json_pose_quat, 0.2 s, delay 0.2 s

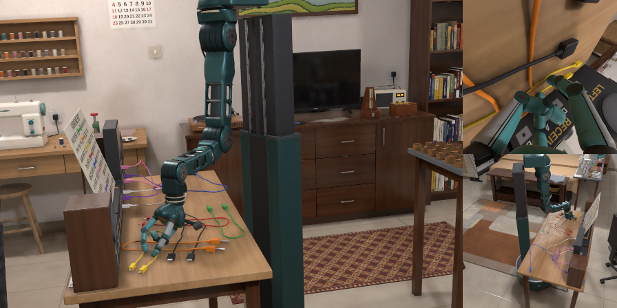R 437 151 9, 67 24 -70, 66 23 71, 31, tips 0 29 105, 20 11 158, -17 10 152. Base. Camera 1009 1493 628, -53 -82 -23, -83 55 -5
{"arm": {"position": [0.437, 0.151, 0.009], "rotation": [0.221, 0.534, 0.752, 0.316], "gripper": 0.031, "thumb": [0.000, 0.029, 0.105], "index": [0.020, 0.011, 0.158], "middle": [-0.017, 0.010, 0.152]}, "base": [0.000, 0.000, 0.000]}

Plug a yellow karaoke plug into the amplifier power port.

{"arm": {"position": [0.437, 0.151, 0.012], "rotation": [0.220, 0.535, 0.754, 0.312], "gripper": 0.018, "thumb": [0.000, 0.029, 0.106], "index": [0.001, 0.001, 0.151]}}
